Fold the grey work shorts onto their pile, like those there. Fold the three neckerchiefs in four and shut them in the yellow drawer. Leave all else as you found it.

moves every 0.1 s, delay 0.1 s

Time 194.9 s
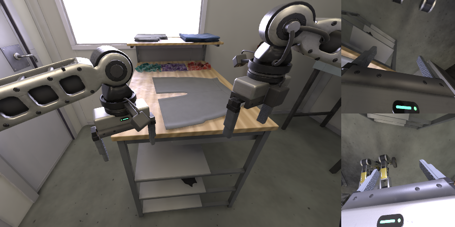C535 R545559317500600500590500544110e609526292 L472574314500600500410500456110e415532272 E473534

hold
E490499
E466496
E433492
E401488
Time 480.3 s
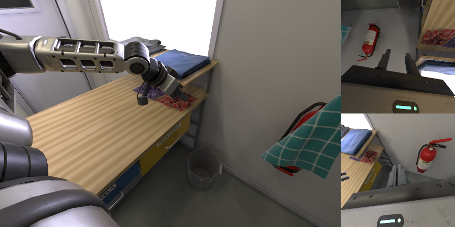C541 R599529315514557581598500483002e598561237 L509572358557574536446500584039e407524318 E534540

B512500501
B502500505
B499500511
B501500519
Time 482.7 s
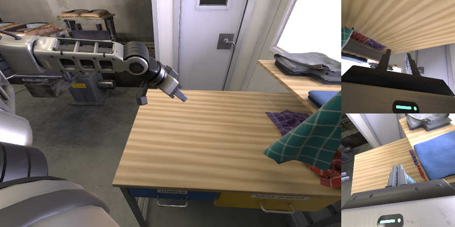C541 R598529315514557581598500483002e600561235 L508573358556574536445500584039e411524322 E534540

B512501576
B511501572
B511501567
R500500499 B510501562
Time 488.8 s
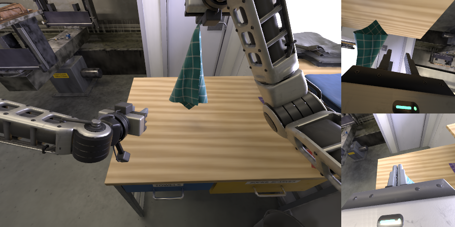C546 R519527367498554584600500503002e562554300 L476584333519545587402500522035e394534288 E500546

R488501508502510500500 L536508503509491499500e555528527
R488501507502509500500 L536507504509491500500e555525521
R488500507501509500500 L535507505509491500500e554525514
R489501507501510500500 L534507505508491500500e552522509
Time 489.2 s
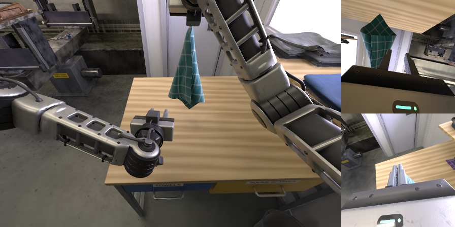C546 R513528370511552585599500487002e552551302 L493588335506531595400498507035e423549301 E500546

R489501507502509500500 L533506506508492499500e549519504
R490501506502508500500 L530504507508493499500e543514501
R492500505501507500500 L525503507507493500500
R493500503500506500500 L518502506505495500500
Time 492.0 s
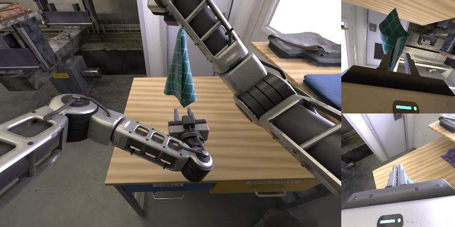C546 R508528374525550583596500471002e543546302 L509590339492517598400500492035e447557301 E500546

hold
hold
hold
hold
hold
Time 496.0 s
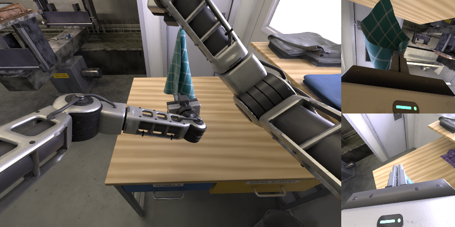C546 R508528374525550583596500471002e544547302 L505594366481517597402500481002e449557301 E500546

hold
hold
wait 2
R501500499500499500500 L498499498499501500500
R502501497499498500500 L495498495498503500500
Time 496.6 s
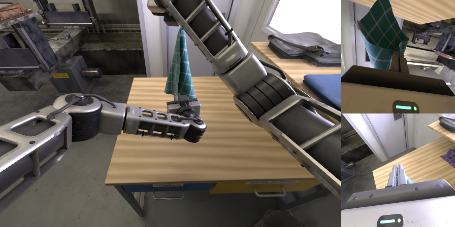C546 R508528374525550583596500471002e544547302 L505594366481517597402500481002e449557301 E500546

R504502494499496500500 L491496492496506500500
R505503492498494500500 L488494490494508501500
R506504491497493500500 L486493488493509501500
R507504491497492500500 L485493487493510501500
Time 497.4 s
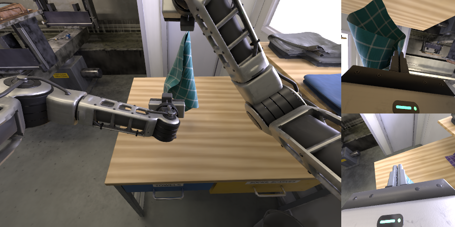C546 R512531367509556583599499490002e552553301 L495589357503533594400497504002e425546302 E500546

R506506488497491500500 L487492486492511501500
R507506488497491500500 L488490487492511501500
R507506488497491500500 L488490487492510501500
R507507488496492500500 L488491488492510500500
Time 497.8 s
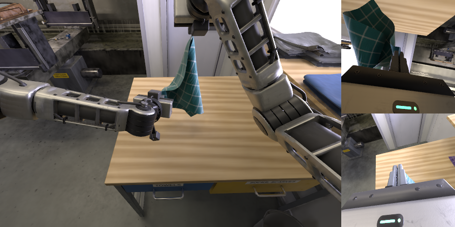C546 R515533362499559581600499503002e557557300 L489585351517544588402496521002e411539299 E500546

R507507488496492500500 L490491488492511500500e474478486
R507507488497491500500 L490490488492511501500e476478486
R507507488497491500500 L491490488492511503500e480480485
R506507487496491499500 L492490489493511503500e484480486
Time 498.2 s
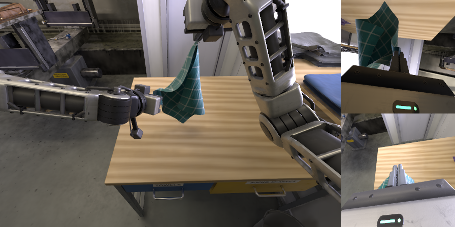C546 R518536357489563577599499515002e562561298 L485581346530554578407499536002e400531293 E500546

R506508487496491498500e516504496 L491491489493510504500
R507508487496491498500e523499496 L491489489494510505500
R508509486496491498500e526498495 L492489489494511506500
R507508486496490498500e525496495 L492489490494511506500
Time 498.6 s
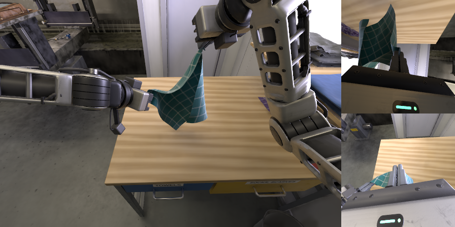C546 R521540350479568570595498530002e571562296 L480576341538565566415497552002e392520285 E500546

R506509486496490498500e526498493 L491489490494510506500
R507510486496491498500e525498492 L491490489494510506500
R507511486496491498500e525497491 L492489490494511506500
R507511486496490498500e526497490 L493488490494511506500
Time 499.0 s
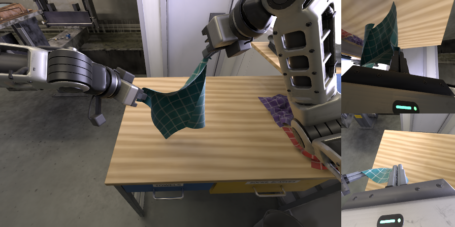C546 R523544345473572564591498541002e579561293 L477572337541572556423495563002e389513281 E500546

R507511486496490498500e527496489 L493488491493510506500
R507511485496491499500e526495488 L493489490493510506500
R507511485496491498500e524495488 L493488491494511506500
R507512485496490498500e522495487 L494488491494511506500
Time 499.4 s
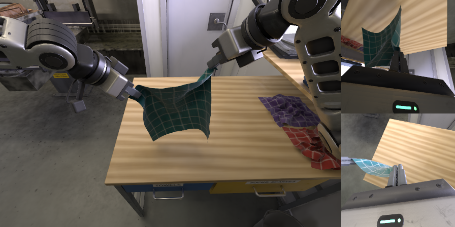C546 R526548339466576556584498554002e590559288 L474566333542580542434496575002e388508277 E500546

R507512485496490498500e519499487 L494487491494511506500
R507512485497491498500 L495487491494511506500
R507512486497492498500 L496488492494510505500
R506510488497493498500 L496490494495508504500
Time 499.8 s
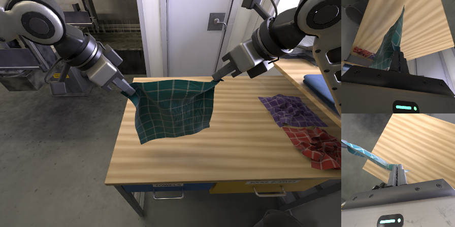C546 R529553332461580546576499565002e598559283 L471561329540587528447497585002e388506276 E500546

R505508491497494499500 L497492496497506503500
R504505494498496499500 L497494498498504503500
R504503497 L498497499499502502500
hold
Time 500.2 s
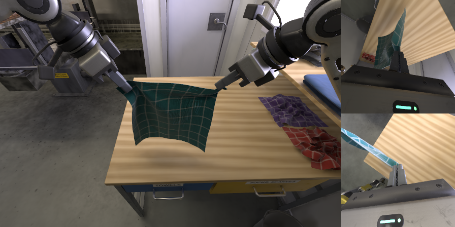C546 R531557328458581540569501572002e601560280 L471557327539590519456500590002e389504277 E500546

hold
hold
hold
hold
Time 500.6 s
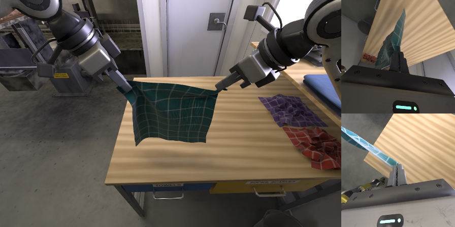C546 R531557328457581539569501572002e601560279 L471557326538591518457500590002e389504277 E500546

hold
hold
hold
hold
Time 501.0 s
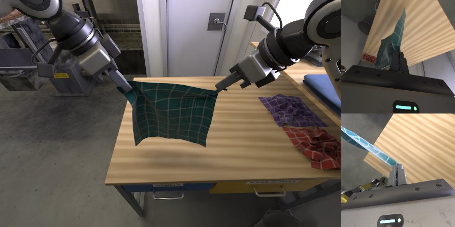C546 R531557328457581539569501572002e601560279 L471557326538591518457500590002e389504277 E500546

hold
hold
hold
hold
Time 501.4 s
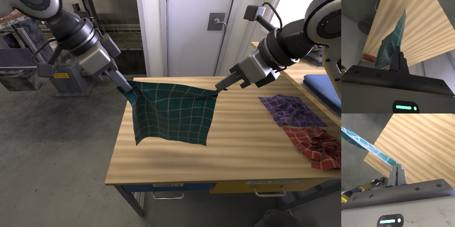C546 R531557328457581539569501572002e601560279 L471557326538591518457500590002e389504277 E500546

hold
hold
hold
hold
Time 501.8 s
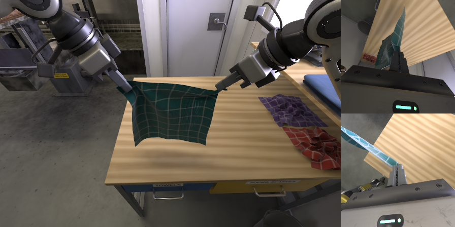C546 R531557328457581539569501572002e601560279 L471557326538591518457500590002e389504277 E500546

hold
hold
hold
hold
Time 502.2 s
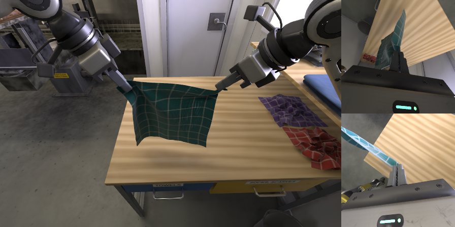C546 R531557328457581539569501572002e601560279 L471557326538591518457500590002e389504277 E500546

hold
hold
hold
hold
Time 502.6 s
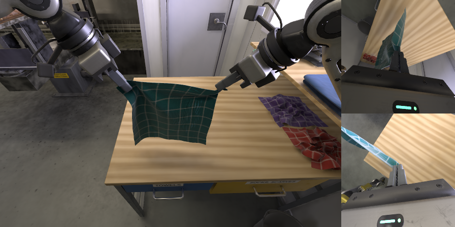C546 R531557328457581539569501572002e601560279 L471557326538591518457500590002e389504277 E500546

hold
hold
hold
hold
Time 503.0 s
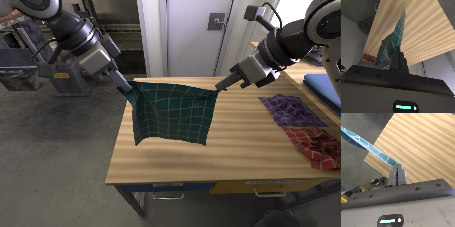C546 R531557328457581539569501572002e601560279 L471557326538591518457500590002e389504277 E500546

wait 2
R503502501500500498500 L497502501499500502500
R502503501499499497500 L497505501499502503500
R502505501498498497500 L497508501498504505500
R502507500498497496500 L497511500498505508500
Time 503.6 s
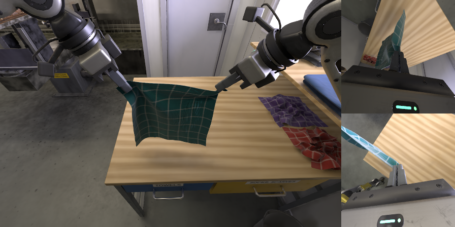C546 R531558328458582539568501573002e601560280 L471558326537592517458500591002e390504278 E500546

R502510500497497495500 L497514500498506510500
R502511501497496495500 L497516500497507510500
R501512501497495495500 L496517502497508510500
R501514501497495495500 L496518502497508511500
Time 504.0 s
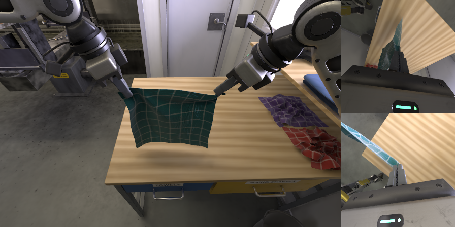C546 R530561328460585533564500577002e600560280 L470563326526596510467499595002e395504282 E500546

R501515502497496495500 L497519502497508512500
R501515502497496495500e501497501 L497519502497507511500e519498513
R501516503497496496500e504493500 L497519503497507510500
R502516505498496496500e503495500 L497519504498507509500
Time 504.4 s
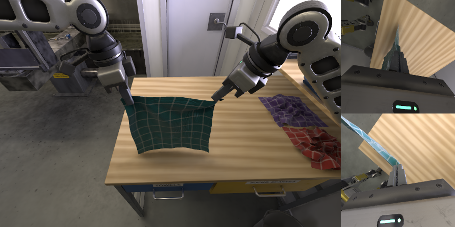C546 R530567328463589526558500581002e599560281 L470570327512599503479499598002e402503288 E500546

R501518509498496496500 L498521509499506508500
R501520515498497496500 L498522515499505508500
R500521521498497496500 L499523521500505507500
R500522524499497497500 L499524524500505506500
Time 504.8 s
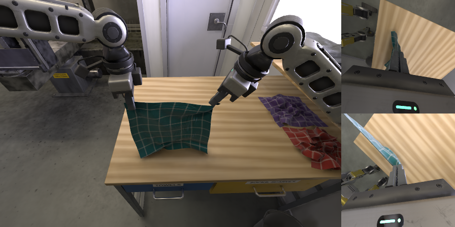C546 R530575331466592521553501585002e599560282 L469578330500600500488500599002e409505294 E500546

R500522526499497497500 L498524525500505506500
R500523526499497497500 L498523525500505506500
R500522525499498497500 L498523524501504505500
R500522523 L498522523e517513509
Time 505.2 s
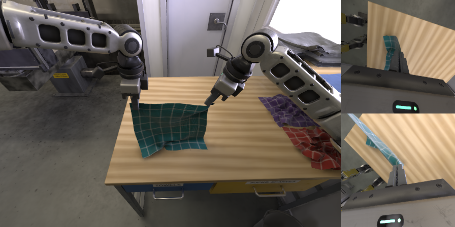C546 R530584341468593517549501587002e594561285 L469588340492600499496501600002e418511299 E500546

R500521522 L499522522501501501500
R501521522 L499521522
R500521523 L499521522
R500521523e484506506 L498521522
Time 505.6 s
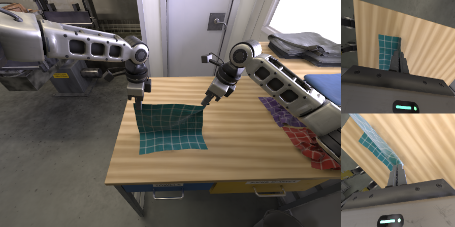C546 R530593351469594516548501587002e589563287 L469597350489599500498500600002e425518303 E500546

R500521523 L498521522
R500521523 L499520522
R500520523 L499520523
R501519523 L499520523
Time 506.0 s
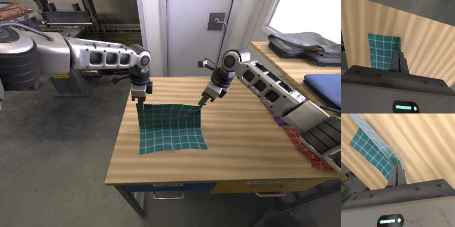C546 R530602360469594516548501587002e582564290 L468606359490599500498500600002e432527305 E500546

R501517521 L499518522
R500515518 L499515519
R500511514 L498511514
R500507510 L499507510
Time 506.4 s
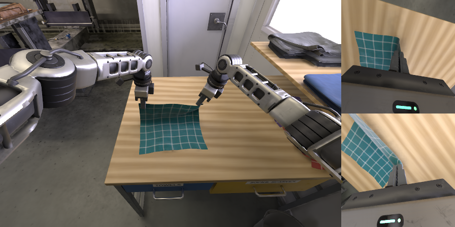C546 R530610369469594516549501587002e573563294 L468614369490599500498500600002e446540305 E500546

R501503506 L499503505
hold
R501500500
hold
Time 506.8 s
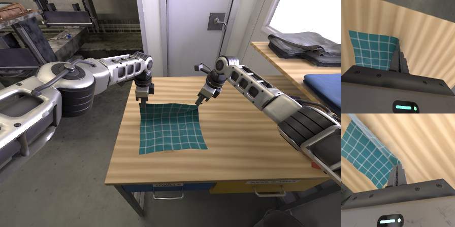C546 R530611372470594516549500587002e572562295 L468615370490599500498500600002e450542305 E500546

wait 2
R501500499
R501500496 L500500498501500501500
R501500492501501500500 L500499493502499500500
R502500487501502502500 L500498487504499500500e466476502
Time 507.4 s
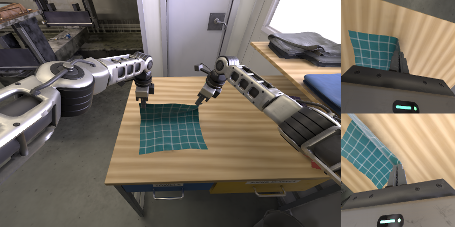C546 R530611371470594517549500587002e573563295 L468615370489599501498499600002e448541305 E500546

R502500483502502503500 L500497482506499500500
R502500479502502503500 L500498478507498500500
R502501477502503503500 L500500475507497500500
R502503476502503503500 L500502474507498500500
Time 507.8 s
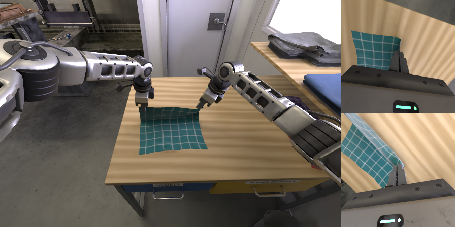C546 R530611364467592520551499586002e580568289 L468614363489599509496491600002e434531306 E500546

R502505476502503503500 L500503474507500500500e476491495
R502508476502503503500 L500506475508500500500e478497495
R502511476501503503500 L500509475508500500500e483500496
R502513477502503503500 L501511476507500500500e485504496
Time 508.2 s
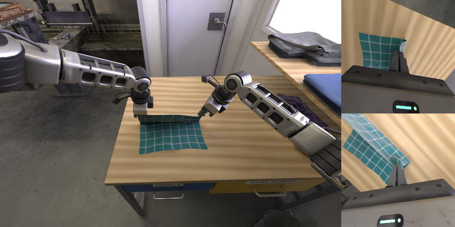C546 R531613354464590525555499583002e589573280 L469616353489597520495480598002e425527304 E500546

R503514478502503503500 L501513477507500500500
R502516479502503503500e508506487 L500514478508499500500e491509497
R502517480502504503500e512509478 L500515478508500501500e491514497
R502519481502504504500e507507485 L500517480508500501500e493516498
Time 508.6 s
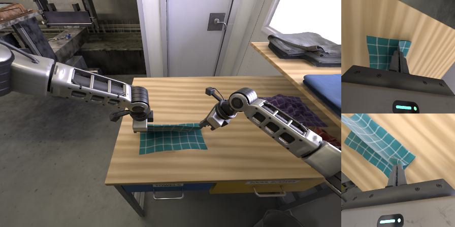C546 R531620345461587529559500581002e595578271 L469621343489595531495469595002e420529303 E500546

R503520482502503504500e510509477 L500518481508500500500
R503521483503503503500 L500518483508500500500
R502521484503503502500 L500519484507500500500e499520498
R502519488502503502500 L500518486506500500500e497525496
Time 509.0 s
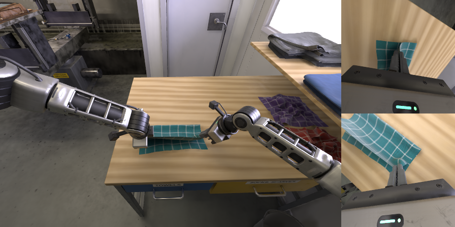C546 R531627337458584534563500578002e599581261 L469628335489590542495458591002e418536302 E500546

R502518490501502502500 L500516489505500500500e498522496
R502514493501502501500 L499513492504500500500e500516497
R502510495 L500510494
R501506497 L499505497501500501500
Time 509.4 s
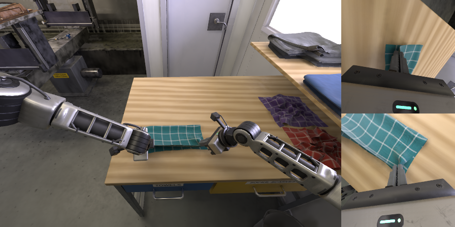C546 R532635332457582537565500576002e600583255 L470635331489587548495451587002e417544301 E500546

R501503499500500500500
hold
hold
R501500500500500500522 L499498500500499500522
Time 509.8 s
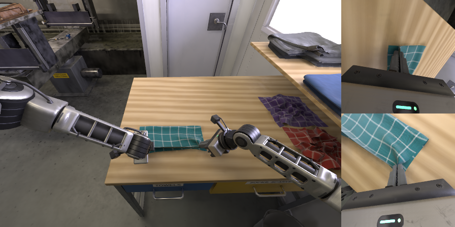C546 R532636332456582538565500576002e600584254 L470636330489586549495450586002e418546300 E500546

L499496501
L500496501
hold
hold
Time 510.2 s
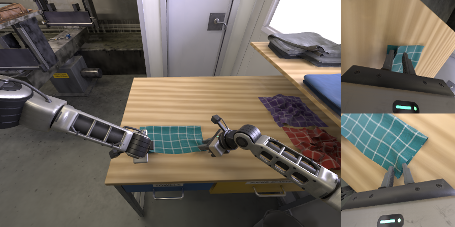C546 R532636332456582538565500576024e600584254 L469635330488586549494450586024e417545300 E500546

hold
R501495498500500500504 L500495496500500500504
R504488496500500500510 L500489491500500500510
R509480491 L498482486
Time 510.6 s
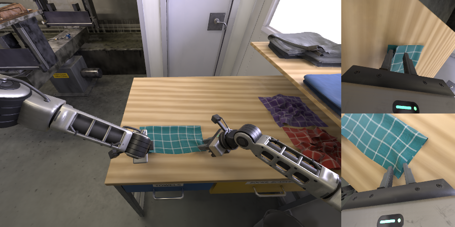C546 R532635331456582538565500576034e600583254 L469634329488586549495450586034e417544300 E500546

R512475485500500500506 L495477482500500500506
R515472480 L490474481
R518474476500500499500 L486474482499499499500
R520482476502499497500 L486479486498496494500
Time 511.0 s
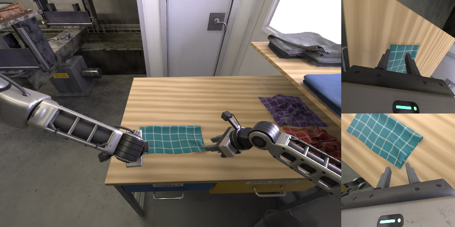C546 R538624324457582538566500576040e608578250 L466624321489586549494450586040e412540299 E500546

R521491477505498495500 L488484489496493489500e470487484
R522496479507497494500 L490487491495492486500e470488481
R522497479507497494500 L491487492496492486500e469492478
R522497480507498494500 L492488492496492486500
